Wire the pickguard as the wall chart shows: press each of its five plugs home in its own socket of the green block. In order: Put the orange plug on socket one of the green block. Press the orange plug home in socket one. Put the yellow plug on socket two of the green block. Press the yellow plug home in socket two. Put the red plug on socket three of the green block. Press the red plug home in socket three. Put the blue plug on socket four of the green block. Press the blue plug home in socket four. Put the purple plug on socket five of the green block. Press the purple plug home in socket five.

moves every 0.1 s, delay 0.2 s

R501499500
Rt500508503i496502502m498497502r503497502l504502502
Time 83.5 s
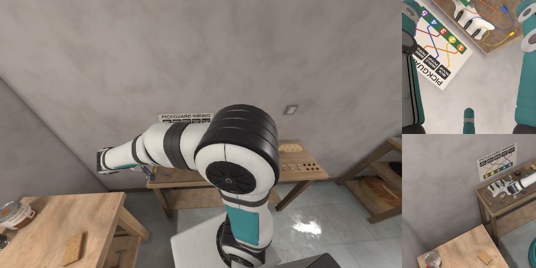C542 R440632351517577562403503523158t500410647i585472647m553573647r447573647l415472647e512534280

Rt500537510i482508507m488484507r512485507l518508507
Rt500569507i461516510m475467510r526467510l538517510
Rt500590489i451520507m468457507r533458507l549522507
Rt500577476i454518502m471461502r530462502l545519502
Rt500544479i472511499m482476499r519477499l528512499
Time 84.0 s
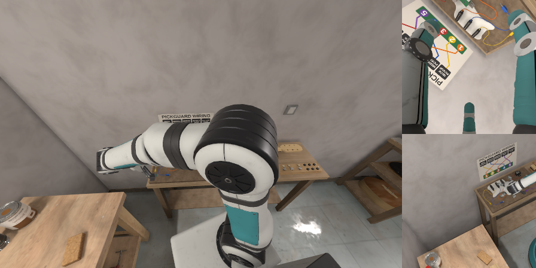C542 R440632352518577562403503523117t500446657i570479653m542559653r458559653l430479653e512534280

Ri493503500m496494500r505495500l508503499
Rt500505496i499500499m499498499r502498499l501500499
Rt500496502i490501491m497496491r502495491l510501491
Rt500488508i492499474m496494474r503492475l508498475
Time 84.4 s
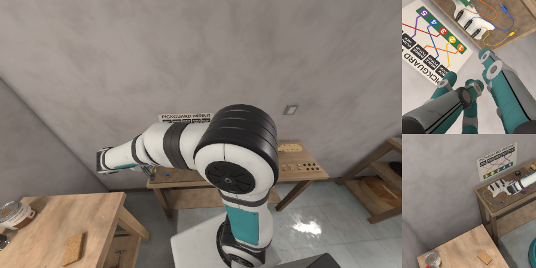C542 R440632352518577562403503523036t500520635i529496656m516524656r486525656l471497656e512534280

Rt500483510i499496458m500499458r498498459l502495458
Rt500487508i505496465m504504463r496503465l496494465
Rt500491505i508496481m503506477r497505476l492495481
Rt500493504m502504494r498504493
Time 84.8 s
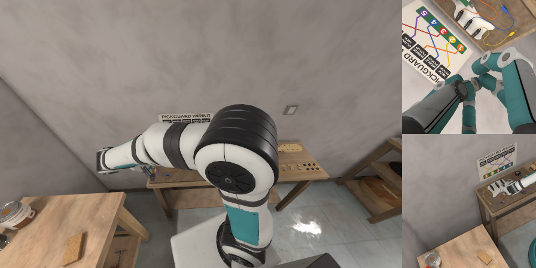C542 R440632352518577562403503523021t500514639i517496631m513516633r487516634l483497631e512534280

Ri504498497m501502497r498503497l496499497
Rt500496502i500500498r499501497l500500498
Rt500512489i493502502l507502502
Rt500518484i493502502l507502502
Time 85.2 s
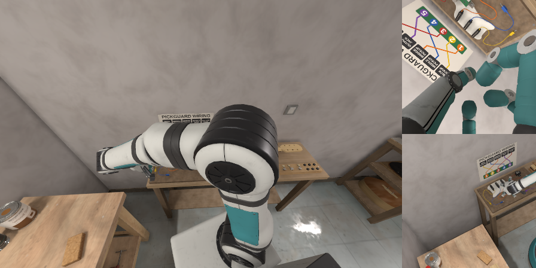C542 R440632352518577562403503523020t500501646i525492611m515521610r485521611l476492611e512534280

Rt500517483i493502502l507502502
Rt500512483i493502502l507502502
Rt500508484i493503501l507502501
Rt500506484i493503501l507502501
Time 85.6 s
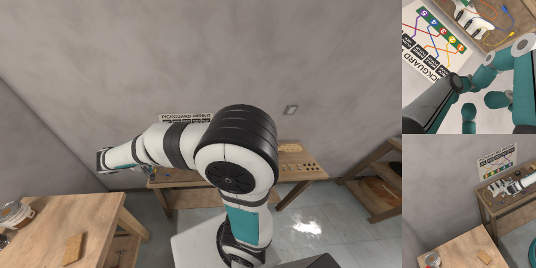C542 R440632352518577562403503523031t500517632i519494613m516521608r484522608l482494613e512534280

Rt500504484i493502501l507502501
Rt500503484i493502501l507502501
Ri493502501l507502501
Ri493502500l507502500
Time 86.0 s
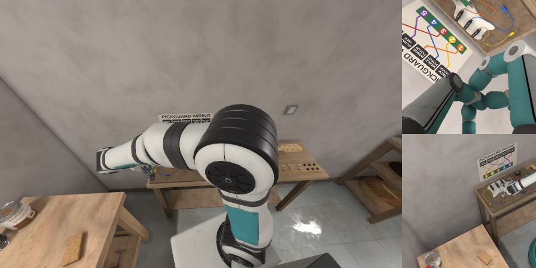C542 R440632352518577562403503523037t500526612i512496616m516521608r484521608l488496616e512534280

Ri493502500l507502500
Ri495501501l505502501
Ri495500502l504501502
Ri496500503l503501503
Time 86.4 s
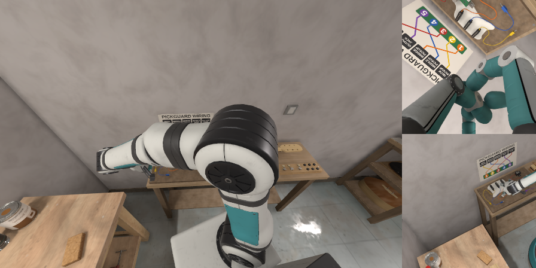C542 R440632352518577562403503523038t500528600i508499621m516521608r484521608l493498620e512534280

R502499499i497499503l503500503
R503499499i499499504l502500503
Ri500499504l501500504
R502498500i500499504l500500504
Ri501499504l499499504
Ri501499504l498499505
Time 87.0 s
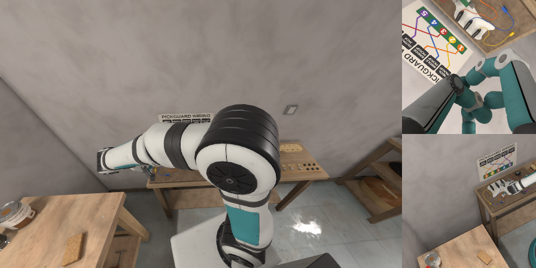C542 R440632351518577562403503523038t500528600i507498629m516521608r484521608l493498628e512534280

Ri493502500l507502500
Ri503499505l497499505
Ri505498505l495499505
Ri507497506l493498506
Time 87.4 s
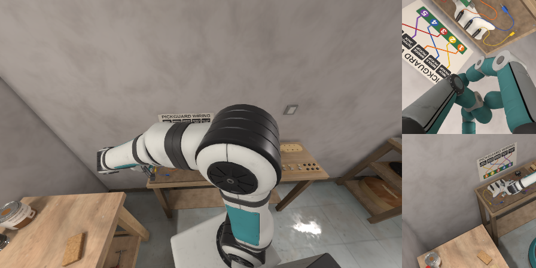C542 R440631351518577562403503523038t500528600i507498634m516521608r484521608l494498634e512534280

Ri505498505l495498505
Ri504499504l496498505
Ri504499504l496498504
Ri504499504l496499504
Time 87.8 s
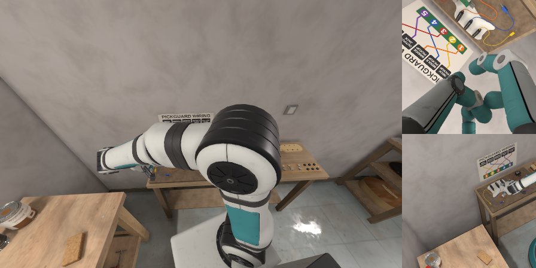C542 R440631351518577562403503523038t500528600i514495641m516521608r484521608l487496641e512534280

Ri504499504l496499504
hold
hold
B501501499
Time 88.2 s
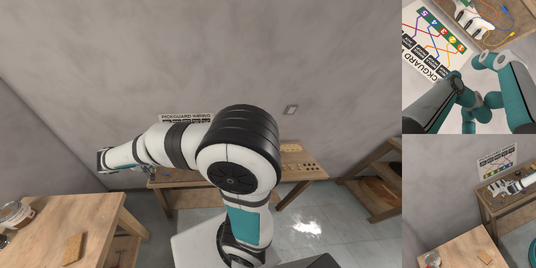C542 R440631351518577562403503523038t500528600i519494646m516521608r484521608l481494646e512534280

B504504490
R501500500 B511510476
B519516461
B525521448
B530525439
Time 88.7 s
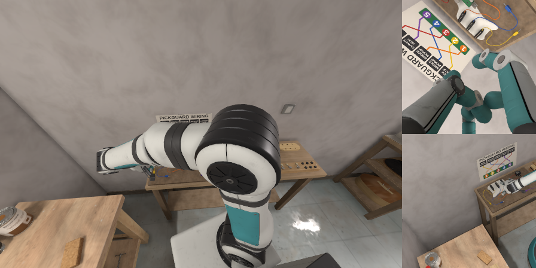C542 R440631352517577562403503523038t500528600i519494647m516521608r484522608l481494647e511534280

B532527434
B532527433
B531525436
B528522443
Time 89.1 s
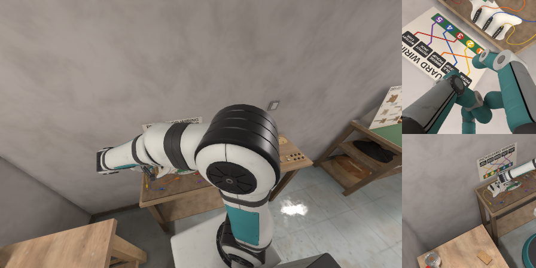C542 R440631351518577562403504523038t500528600i519494647m516521608r484522608l481494647e512534280

B522518454
B515513467
B507507483
hold
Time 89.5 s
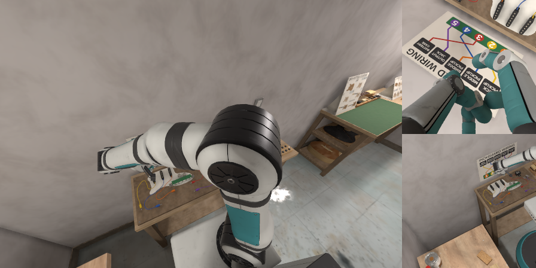C542 R441632351518577561403504523038t500528600i519494647m516521608r484522608l481494647e513533279

hold
hold
hold
hold
